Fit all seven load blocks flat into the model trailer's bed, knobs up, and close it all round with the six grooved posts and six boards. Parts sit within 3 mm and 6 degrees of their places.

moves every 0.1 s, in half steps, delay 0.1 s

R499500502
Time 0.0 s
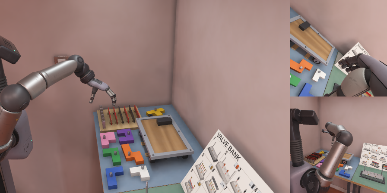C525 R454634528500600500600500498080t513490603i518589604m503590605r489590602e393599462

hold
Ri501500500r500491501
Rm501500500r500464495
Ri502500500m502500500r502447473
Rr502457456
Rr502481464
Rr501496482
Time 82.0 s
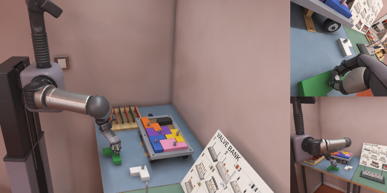C525 R464707542500600500568500427006t513530605i520548606m505550605r492534551e453622497

R539404541499470502500r500500498
R550416554499460502500
R557430560500456500500
R557442562502454501500r500501498
R557452562502454501500
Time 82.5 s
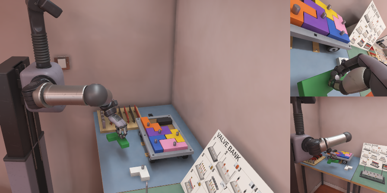C525 R473689552499600500584501446006t513530605i520548606m505550605r492534549e452610498

R557460562501452503500e500480516
R557464562499452502500e502488513
R557468562500452500500m500493496r500501499
R557470562502454501500
R556474561502454501500
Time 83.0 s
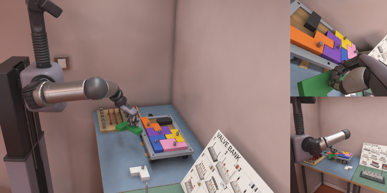C525 R486681565497600499598502479006t513530605i520548606m505550605r492535547e453607502

R556476561502454501500
R556478561500454500500
R557480562500454500500
R557484562499452502500e510514532
R557488562499452502500e512526533
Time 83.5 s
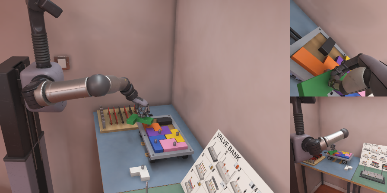C525 R500676580496600498599504516006t513530605i520548605m506550605r492536547e455607508

R556492561500454500500e512528538
R556494561500454500500
R556498561500454500500
R556504561500452500500
R553514558500456500500
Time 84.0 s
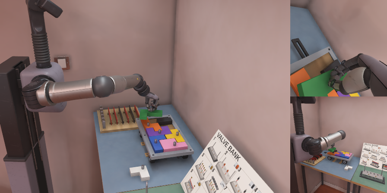C525 R512676593496600496587505549006t512530605i520548605m506550605r492536547e457614519

R549526553500460500500
R538532543500468500500
R523534528498478499500
R509526514
hold
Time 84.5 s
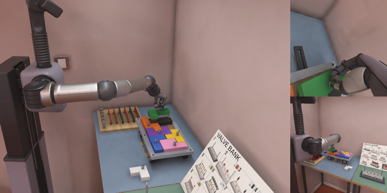C525 R520681601496600495574506567006t512530605i520548605m506550605r492536547e457624531

hold
hold
hold
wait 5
R496498500503504499500t503514495i499494498m499492497
R493498501505510496500
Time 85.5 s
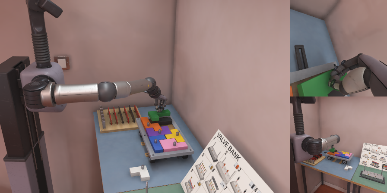C525 R520683601497600495574506567006t512530605i520548605m506550605r492536547e457624531

R493502501506512494500
R495506502
R497510501501504498500
R497512501
R497512501
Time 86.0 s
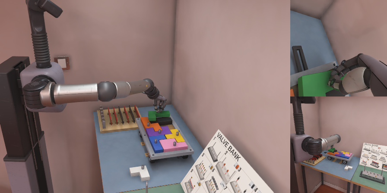C525 R519684601499600497578502563006t514530605i520549606m505549605r492536547e457623529

R497512501t500514495m500494497
R497514501e499514502
R498516499e500518500
R498496499e501496498
R500494496
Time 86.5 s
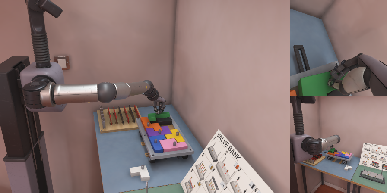C525 R519686602500600497578502563006t514531605i520549606m505549604r492536547e457625530

hold
Rt499513495i499492497
hold
hold
R498488499
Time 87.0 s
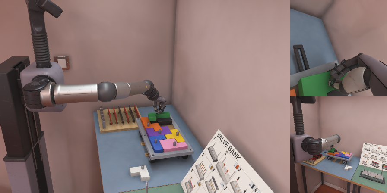C525 R519686601499600497578502563005t513531604i521549606m505550605r492536547e457624530

R498480499
R499478502
hold
hold
hold
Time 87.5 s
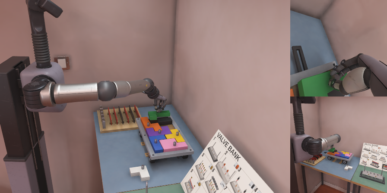C525 R519683601499600497578502562005t512531604i521548605m505550605r492536547e457622529

hold
R498498499
R498498499506494501500
R497498496512488502500
R498500495517484502500
R498500495517484502500t502512496i498494498m500492497
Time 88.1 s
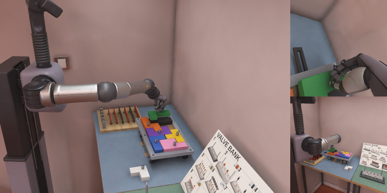C525 R520683601498600503575499567005t512531604i521548605m505550605r492536547e458624526

R499504497512488502500
R498506499
R497512501
R497512501
R497512501
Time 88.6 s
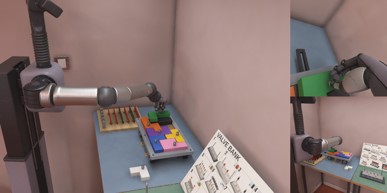C525 R520685601497600508571496570005t513531604i521548606m505550605r492536547e458627524

R497512501
R497512501
R497514501
R498512499
R499510497
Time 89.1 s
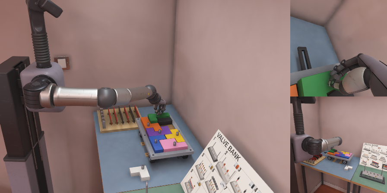C525 R520689601497600508571496570005t513531604i521548606m505550605r492536547e458629525

R499510497500502500500
R499510497
R498508499
R497506501
R497504501
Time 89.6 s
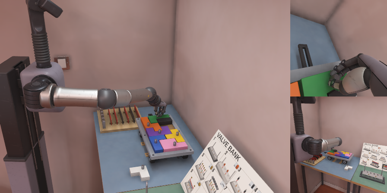C525 R520691600497600508572496570005t513531604i521548606m505550605r492536547e457630525

R497504501
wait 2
Rt500506498i499497499m500496498
Rt500499500i500499500m500499500
Rt500498500i500502500m500502500
R498498499t500497500i500503500m500503500
R498486499t500497500i500504500m500504500
R498470499t500491500i500508499m500508500r500499502
